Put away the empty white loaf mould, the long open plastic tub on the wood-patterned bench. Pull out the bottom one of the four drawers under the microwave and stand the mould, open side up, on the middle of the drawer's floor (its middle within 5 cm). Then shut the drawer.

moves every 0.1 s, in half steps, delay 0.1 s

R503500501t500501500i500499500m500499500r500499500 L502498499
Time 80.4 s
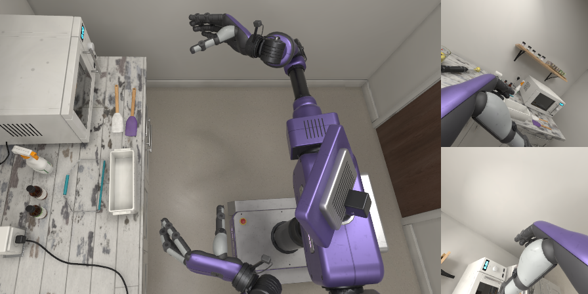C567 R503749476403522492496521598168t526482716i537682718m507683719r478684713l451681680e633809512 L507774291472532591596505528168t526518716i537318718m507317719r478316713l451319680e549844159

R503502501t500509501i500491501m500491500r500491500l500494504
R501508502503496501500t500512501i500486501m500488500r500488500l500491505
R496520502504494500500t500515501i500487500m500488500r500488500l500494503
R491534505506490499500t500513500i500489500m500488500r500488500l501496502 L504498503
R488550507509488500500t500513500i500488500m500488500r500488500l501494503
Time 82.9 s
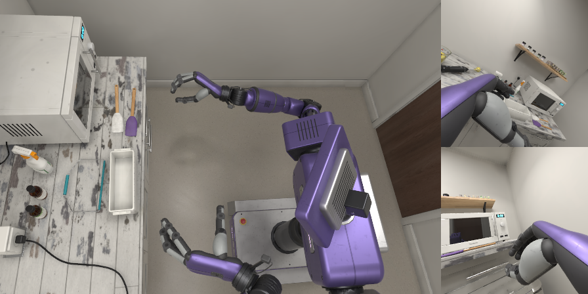C567 R483857469412536471454442567028t527555716i537608718m507611718r478613713l451617691e681885471 L507774291472532591596505528168t526518716i537318718m507317719r478316713l451319680e549844159

R483606482523496506500t499493502i500505502m500502501
R483608482523498506500
R483608482522498507500
R483606482522498507500i500501500
R483606482521498505500
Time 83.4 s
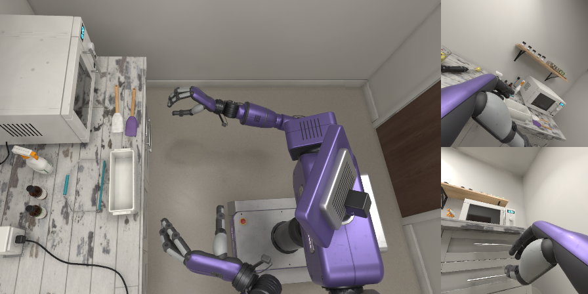C567 R477889464409535477458422547033t526552718i537611720m507612719r478613713l451617691e677902450 L507774291472532591596505528168t526518716i537318718m507317719r478316713l451319680e549843159

R483606480522498504500
R483606480522498504500e446542440
R482606483520498503500
R482606483520500503500
R483604482522500502500
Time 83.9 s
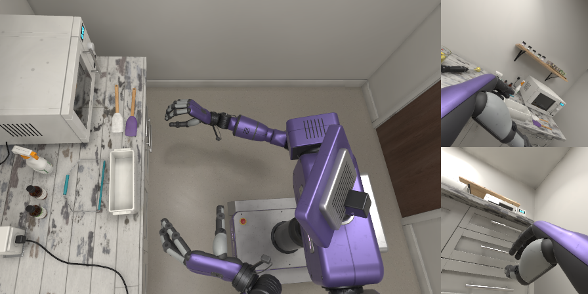C567 R472918459407533483464411527034t526551718i537612720m507612719r478613713l451617691e666915431 L507774291472532591596505528168t526518716i537318718m507317719r478316713l451319680e549844159

R485604481521500500500
R484602483521500500500
R486602482520500499500
R486592482517500498500e439508483
R490582485514500497500e444504489
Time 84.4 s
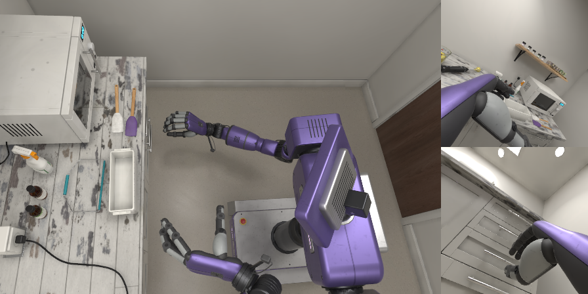C567 R468946454405530490470405508034t526551718i537612720m507612719r478613713l451617691e651921418 L507774291472532591596505528168t526518716i537318718m507317719r478316713l451319680e549843159

R492566489512500496500e453500497
R495554491509500495500e463500503
R496536493506498494500e472498506
R498524496503498494500e480498509
R497510499502500495500e487498509
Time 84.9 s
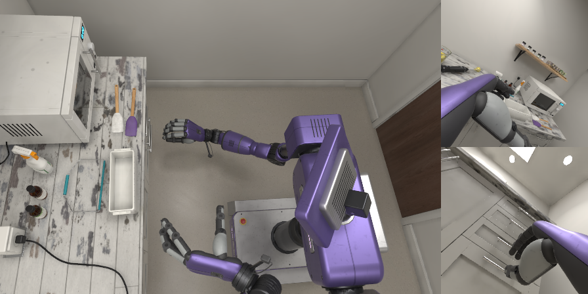C567 R466961451404529493471404499034t526551718i537612720m507612719r478613713l451617691e640922414 L507774291472532591596505528168t526518716i537318718m507317719r478316713l451319680e549844159

R500504500
R503500501501500497500
hold
hold
hold
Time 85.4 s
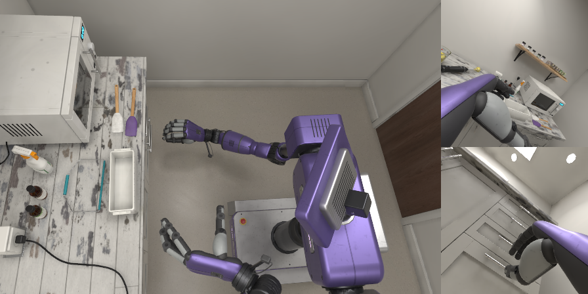C567 R466963451405531493469405498034t526551718i537612720m507612719r478613713l451617691e640922414 L507774291473532591596505527168t526518716i537318718m507317719r478316713l451319680e549844159

R502496499
R502494499
hold
hold
hold
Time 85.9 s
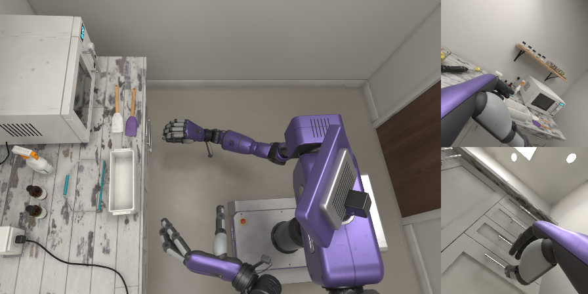C567 R466963451405531493469405498034t526551718i537612720m507612719r478613713l451617691e640922414 L507774291473532591596505527168t526518716i537318718m507317719r478316713l451319680e549844159

hold
R490500498t500501500i500499500m500499500r500499500l500499500
R478502498499500503500
R462506497500500504500
R448512496500500504500
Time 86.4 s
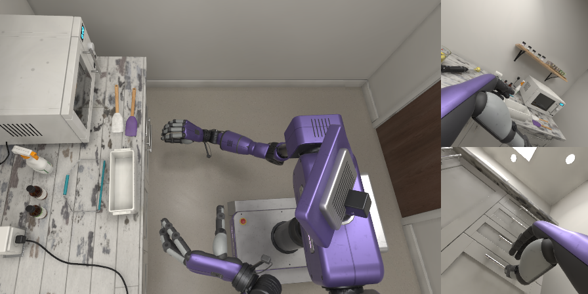C567 R464963451405530493470405498033t526552718i537611720m507611719r478612713l451616691e637922414 L507774291472532591596505528168t526518716i537318718m507317719r478316713l451319680e549844159

R434514494500500504500
R427516495500500504500
R433512497
R443510499501500497500t500504500i500495500m500496500r500496500l501495500
R458506497500500496500t500505500i500494500m500495500r500495500
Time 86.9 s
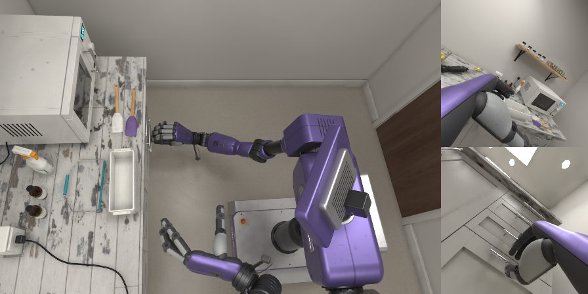C567 R446967449403522493478402498032t526552718i537611720m507611719r478612713l451616691e610917416 L507774291472532591596505528168t526518716i537318718m507317719r478316713l451319680e549844159

R470506498t500505500i500494500m500495500r500495500l500495500
R481504499t500504500i500494500m500495500r500495500l500495500
R489498501t500504500i500494500m500495500r500495500l500495500
R497498499t500504500i500493500m500495500r500495500l500495500
Rt499504500i500493500m500495500r500495500l500495500
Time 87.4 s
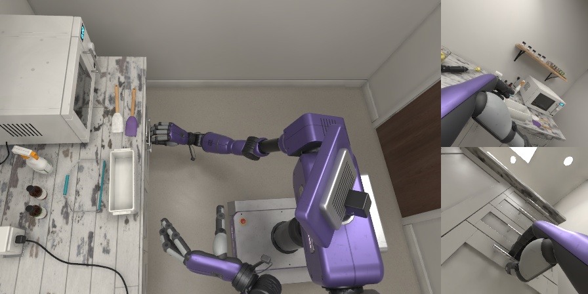C567 R439969449403523493477403498015t527560718i537600720m507602719r478603713l452606691e599913418 L507774291472532591596505527168t526518716i537318718m507317719r478316713l451319680e549844159

Rt499505500i500493499m500495500r500495500l500495500
R502494499t500505500i500498499m500495500r500495500l500495500
Rt500505500m500495500r500495500l500495500
Rt500501500i500499500m500499500r500499500l500494500
Rt501510497i500493498m500498499r500497499l500494500
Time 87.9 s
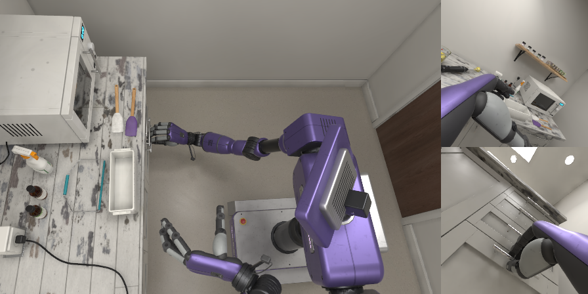C567 R439969449403524493476403498003t526566718i537595719m507595720r478597714l452598691e600914418 L507774291473532591596505527168t526518716i537318718m507317719r478316713l451319680e549844159

Rt502520493i499487496m500496497r500495498
Rt503528489i499484494m500493496
Rr501494498
Rt503527490i498484494m500493497r501495498l500499500
R509496500i498484494
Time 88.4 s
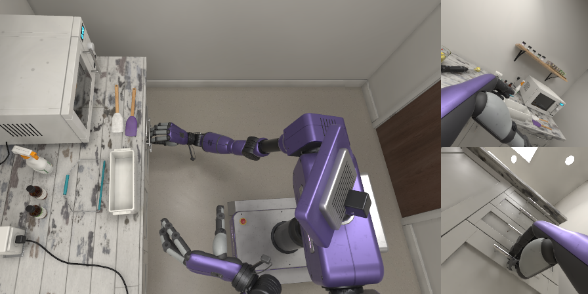C567 R438969449403524493476403498000t526569717i537593719m507594718r478597713l452593691e599913418 L507774291473532591596505527168t526518716i537318718m507317719r478316713l451319680e549844159

R513496500
R525496500
R539496502
R565496504
R589496505
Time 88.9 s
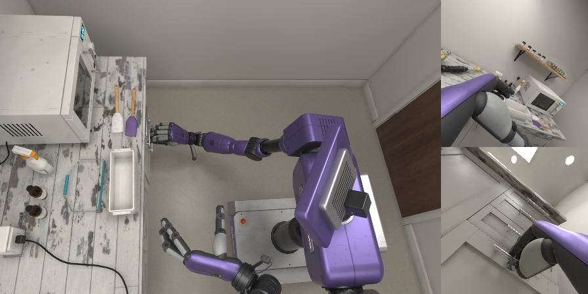C567 R442969449403525493476403498000t526569717i537594720m506594719r478597713l451592691e603915418 L507774292473532591596505527168t526518716i537318718m507317719r478316713l451319680e549844159

R605498506
R609498506
R612498506
R614498506
R614498506499500503500
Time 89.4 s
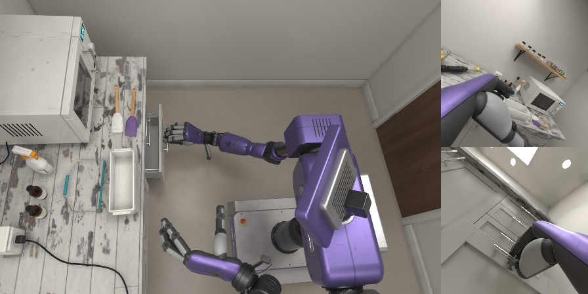C567 R468969451404526494474403498000t526569717i537593719m507594719r478597713l451592691e632922415 L507774292473532591596505527168t526518716i537318718m507317719r478316713l451319680e549844159

R614498506
R614498506497500504500
R614498506
R614498506
R611498505
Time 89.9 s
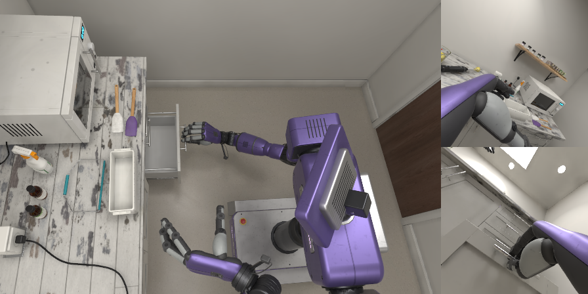C567 R497969453404527494473404498000t526569717i537593719m507593719r478597713l451592691e659921413 L507774292473532591596505527168t526518716i537318718m507317719r478316713l451319680e549844159

R611498505
R611498505
R614498506
R611498505
R608498504499500503500
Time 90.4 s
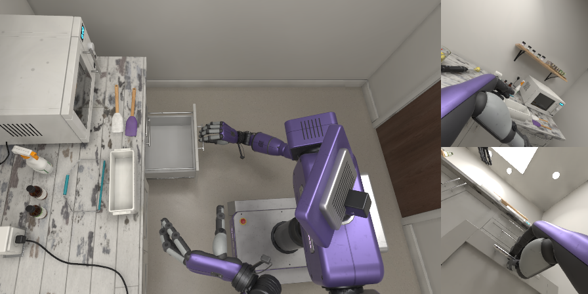C567 R527969455404526494474404498000t526569717i537593719m506593719r478597713l451592691e681916412 L507774292473532591596505527168t526518716i537318718m507317719r478316713l451319680e549844159

R602498505
R588498503
R571498501
R548496502
R530496500
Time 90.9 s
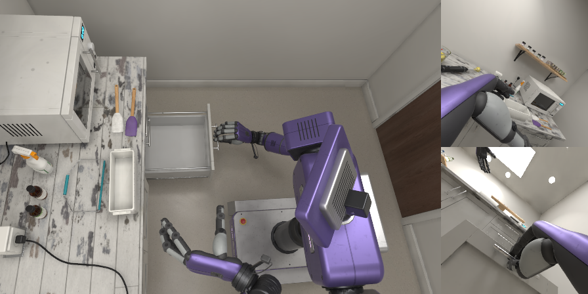C567 R549969456404526495474403498000t526569717i537593719m506593719r478597713l451592691e697911410 L507774292473532591596505527168t526518716i537318718m507317719r478316713l451319680e549844159

R513496500
R504496498498500501500
hold
hold
Rt502514495i499492497m501497498r500498499
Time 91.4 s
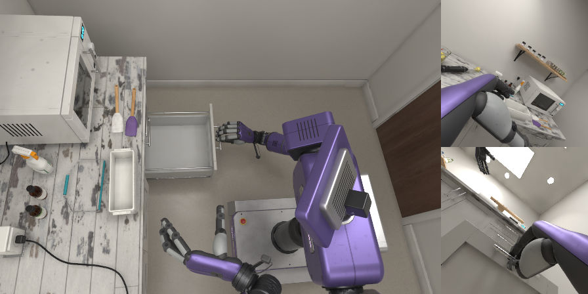C567 R552969456403525494475403498000t526569717i537593719m507593719r478597713l451592691e698910410 L507774292473532591596505527168t526518716i537318718m507317719r478316713l451319680e549844159

R499498498t500501500i500499500m500499500r500499500
Rt500499500i500501500m500502500r500501500l500502500
Rt500498500i500503500m500503500r500503500l500503500
R506496499t500497500i500504500m500504500r500504500l500505500
R516494501t501492500i500512501m500509500r500508500l500509500
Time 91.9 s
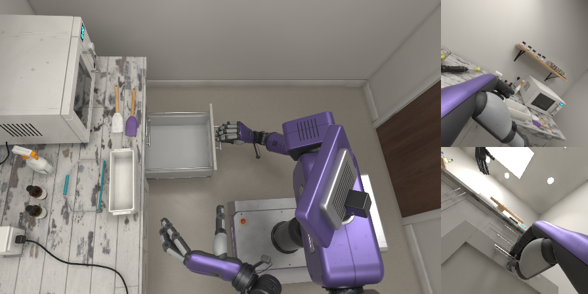C567 R552969456403525494475403499003t525566717i536595720m507596719r478599713l451595691e698910410 L507774292473532591596505527168t526518716i537318718m507317719r478316713l451319680e549844159

R530486502t501482500i500516500m500515500r501512499l500515500e524486508
R541476501r500511499l500511500e545470521
R549462499501500497500t500494500l501512500e567452533
R548446493500500496500r500502500l500508500e578436540
R533428485500500496500t500503500e580424553
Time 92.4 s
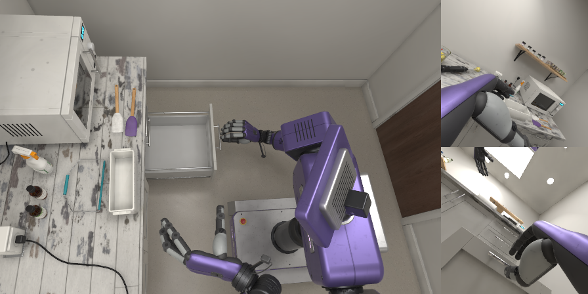C567 R562963456404528495472404499036t526549717i536612720m507611719r478613713l452613691e709903413 L507774292473532591596505527168t526518716i537318718m507317719r478316713l451319680e549844159

R511418478501500497500t500498500i500504500m500505500r500504500l500506500e568424561
R483416473501498497500t500488500i500513500m500513500r500513500l500513500e547444543
R461414469499498498500t500480500i500520500m500518500r500516500l500519500e525470518
R444414466500498500500t500476500i500524500m500519500r501517501l500523500
R436418464t500475500i500525500m500521501r501520501l500524500
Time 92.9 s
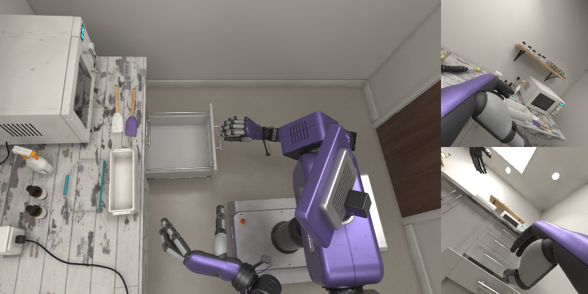C567 R560944450406534496466406499059t526539717i536625720m507624719r478625713l452629691e728884423 L507774292473532591596505527168t526518716i537318718m507317719r478316713l451319680e549844159

R429422463500500504500t500474500i500525500m500523501r500522501l500524498
R424426463499500503500t500477500i500523499m500525500r500524500l500521495
R423426461t500485500i500514500m500519500r499521499
R423426461r500513499
R425428461499500503500
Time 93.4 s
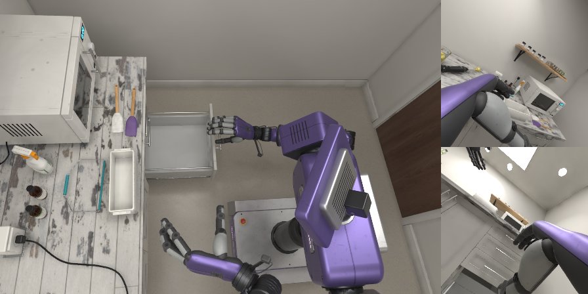C567 R538922439407537495463407499137t526500718i537664720m507663720r478663713l451667687e727885424 L507774292472532591596505528168t526518716i537318718m507317719r478316713l451319680e549844159

R425428461
R427426460
R428426459502498504500
R427424457
R429424456499500503500
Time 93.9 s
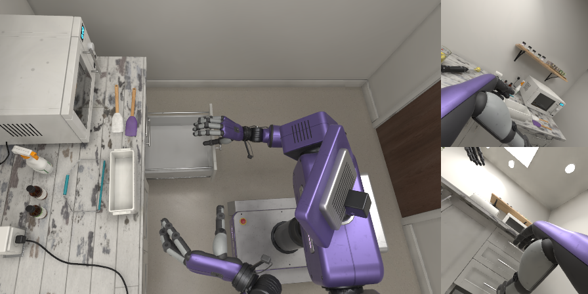C567 R518904427408538494462408499139t526499718i537665720m507665720r478666713l451668687e718892426 L507774291472532591596505528168t526518716i537318718m507317719r478316713l451319680e549844159

R431422455499500503500
R433420454
R433420454499498503500
R435420453
R439418453499498503500
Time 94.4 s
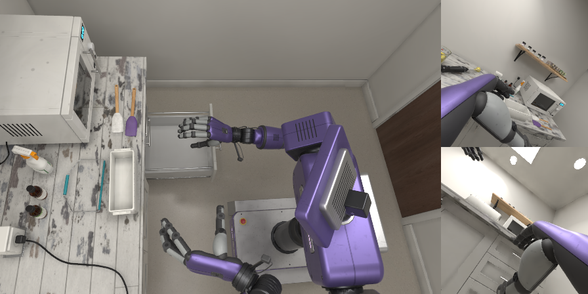C567 R500886415409540493459409500139t526499718i537664720m507665720r478666713l451668687e700903428 L507774291472532591596505528168t526518716i537318718m507317719r478316713l451319680e549844159

R441418452501498502500
R440416450501498502500
R442416449501498502500
R446414449499498503500
R448414448499498503500
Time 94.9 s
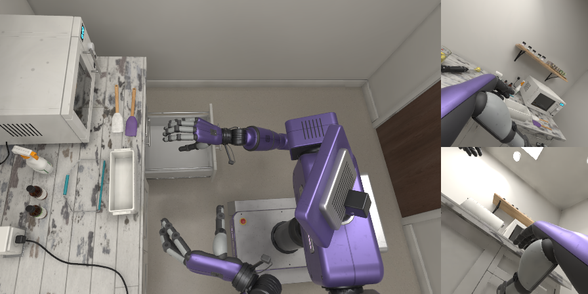C567 R482863400411544493456410499139t526499718i537664720m507665720r478666713l451668687e673914430 L507774291472532591596505528168t526518716i537318718m507317719r478316713l451319680e549844159

R448414448500496500500
R450414447500496500500e353508508
R455416449499496498500e353500501
R459420447501496497500e355494491
R460422449501496497500e355488486
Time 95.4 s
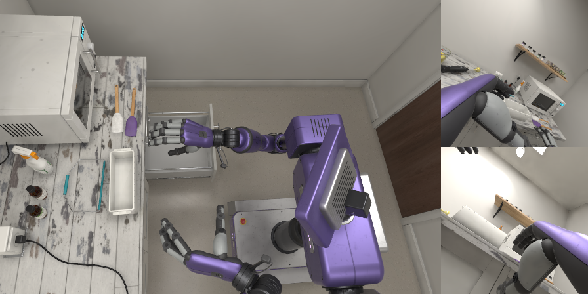C567 R469843385413549491451413498139t526499718i537664720m507665720r478666713l451668687e637918429 L507774291472532591596505528168t526518716i537318718m507317719r478316713l451319680e549844159

R460422449500498496500e355480482
R462422450500498496500e356476463
R464422449502496495500e360470449
R466428448501496493500e364460452
R467430450500498491500
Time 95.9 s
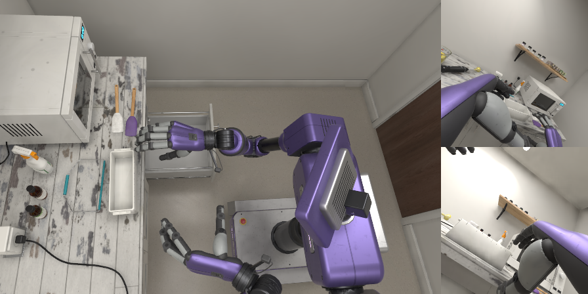C567 R459825371418556491444417496139t526499718i537664720m507665720r478666713l451668687e599913419 L507774291472532591596505528168t526518716i537318718m507317719r478316713l451319680e549844159

R470432448501498488500
R470434448502498487500
R468436449501498486500
R468442449502498483500
R468444447503498480500
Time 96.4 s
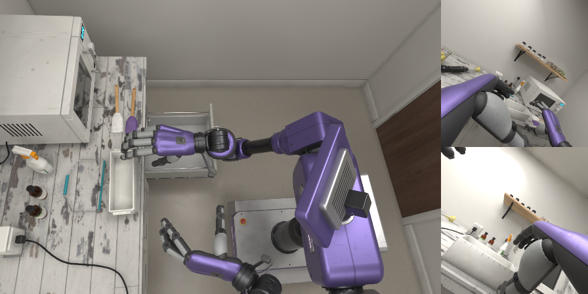C567 R452811359425566492434425495139t526499718i537664720m507665720r478666713l451668687e564895406 L507774291472532591596505528168t526518716i537318718m507317719r478316713l451319680e549844159

R465450446503498476500
R464454444502498474500
R466462448503500476500e429406463
R468470456504500478500e443412494
R475478470502500483500e461432512
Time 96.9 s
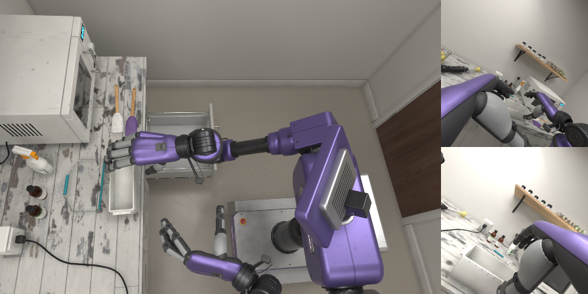C567 R443800343446584495416446492139t526499718i537664720m507665720r478666713l451668687e537867392 L507774291472532591596505528168t526518716i537318718m507317719r478316713l451319680e549844159

R484486483500500491500e480460517
R494492492496498497500e496490514
R499496498496498502500e505508509
hold
hold
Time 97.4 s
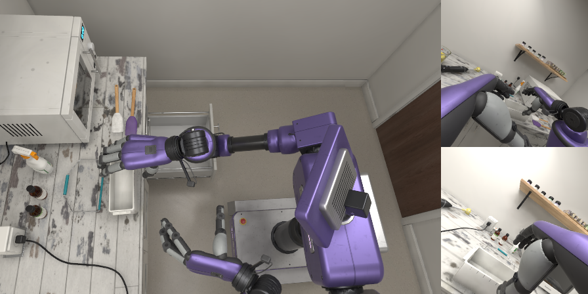C567 R440799339454589495412454492139t526499718i537664720m507665720r478666713l451668687e529854394 L507774291473532591596505527168t526518716i537318718m507317719r478316713l451319680e549844159

R500498500
R496504497501500497500e503504510
R491514496502500495500e500494521
R480528497501500488500e495482539
R474540493500500482500e493474547
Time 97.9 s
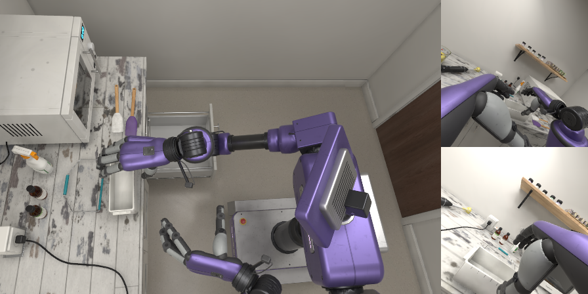C567 R439800339455589496411455492139t526499718i537664720m507665720r478666713l451668687e529853396 L507774291472532591596505527168t526518716i537318718m507317719r478316713l451319680e549844159

R468550494500498479500e496480527
R469558492501498481500t500504500i500498500m500497500r500496500l500497501e499492516
R476560492500498487500i500497500e507510512
R485560497498500492500t500501500i500502500m500501500l500498501e513528507
R493554499t500505501i500498500m500499500
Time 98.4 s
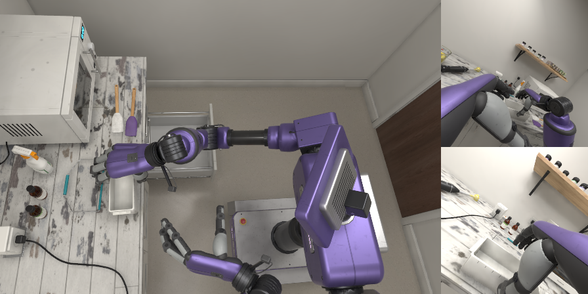C567 R431817337473596498404473490134t526502718i537662720m507662720r478662713l452665688e528847403 L507774291472532591596505528168t526518716i537318718m507317719r478316713l451319680e549844159

R497548499t500503500m500497500r500497500l500487503
R499538498t500511500i500490500m500489500r500489500l500490503
R502528499i500490500m500489500r500488500l500492502
R503518501t500498500i500490500m500488500r500488500l500490500
R502510499t500495500i500490500m500488500r500488500l500488500
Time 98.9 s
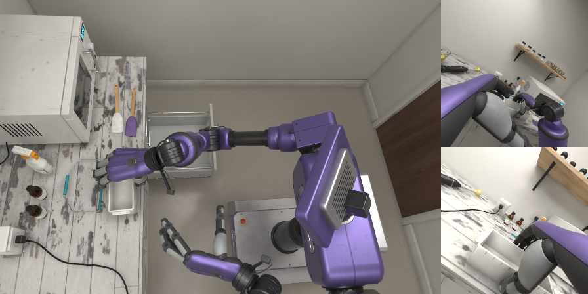C567 R430828337473596497404473491115t526511718i536653720m507652720r479651713l452653691e532856405 L507774291473532591596505527168t526518716i537318718m507317719r478316713l451319680e549844159

Ri500490500m500488500r500489500l500496500
Ri500489500m500494500r500495500l500502500
Ri500496500m500495500r500497500
R503498501t500501500m500499500r499500500l500501500
Rt500509500i500498499m500496499r500499500
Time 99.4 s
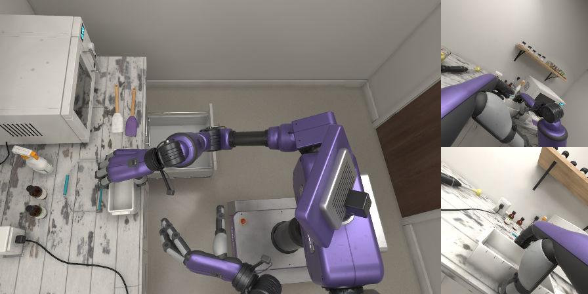C567 R430829337473596497404473491107t526505718i536640720m507638720r478640713l452647691e532857406 L507774291473532591596505527168t526518716i537318718m507317719r478316713l451319680e549844159

Rt501517500i500492499m500495498r500498500l500499500
Rt501524500i500488499m500493499r500497499
Rm500493499r500496499
Rt500524499i500487499m500490499l500499500
R504496500
hold
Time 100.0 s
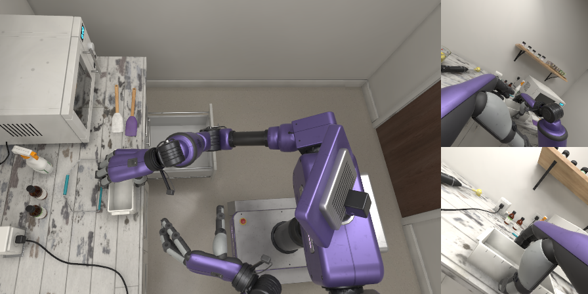C567 R430830337473596497404473491100t527511718i536637719m507637719r478639713l452646691e532857406 L507774291473532591596505527168t526518716i537318718m507317719r478316713l451319680e549844159

Rl500499500
R503496501
hold
R503492501
R504486500
R508478503
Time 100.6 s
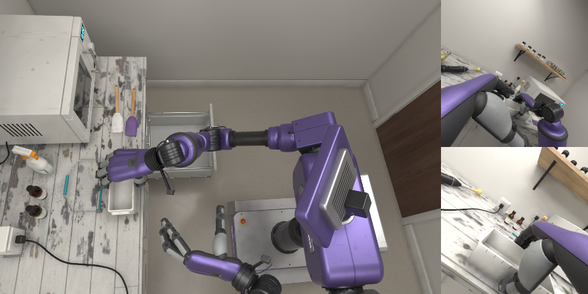C567 R430830337473596497404473491099t527510718i537636719m507636720r478638712l452644691e532857406 L507774291473532591596505527168t526518716i537318718m507317719r478316713l451319680e549844159

R514466509
R522458520501500502500
R535452536502498504500 L504498500
R549456554501498506500
R560464570501500506500
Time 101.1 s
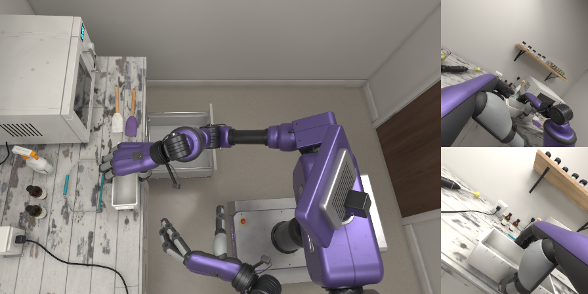C567 R436821342470595497405470490099t527510718i537636719m507636720r478638712l452644691e532854408 L507774291473532591596505527168t526518716i537318718m507317719r478316713l451319680e549844159

R567474580502500504500
R567480584501500502500
R568486586501498502500
R569490588502500499500
R569498588504500498500
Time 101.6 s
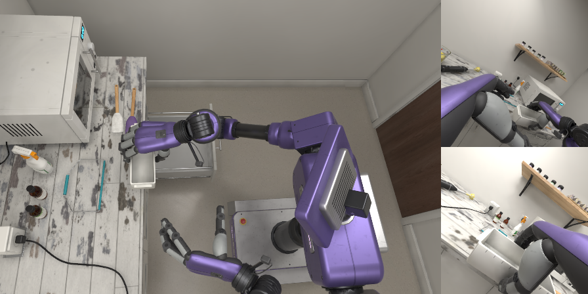C567 R452816364462593496408462489099t527510718i537636719m507636720r478638712l452644691e540861425 L507774291473532591596505527168t526518716i537318718m507317719r478316713l451319680e549844159

R568506586
R565516588504502495500t498525499i500489499l500499500
R560524588
R556536586
R552548581
